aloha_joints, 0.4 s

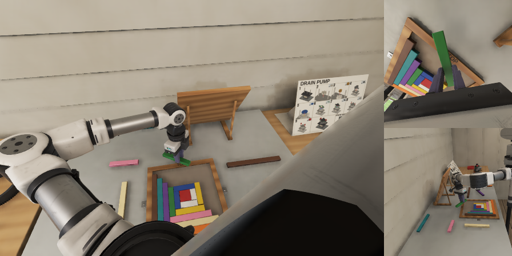R joints -28 96 100 120 82 82 60, 568 -201 83, -14 6 -99, 48 -87 -12, 21. Torso joints 665. Base. Camera 236 -44 657, 57 -38 -73, -56 -83 0
[-0.496, 1.672, 1.744, 2.101, 1.431, 1.426, 1.055, 0.19, 0.665, 0.000, 0.000, 0.000]

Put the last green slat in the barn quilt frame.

[-0.487, 1.682, 1.764, 2.169, 1.394, 1.411, 0.697, 0.11, 0.665, 0.000, 0.000, 0.000]
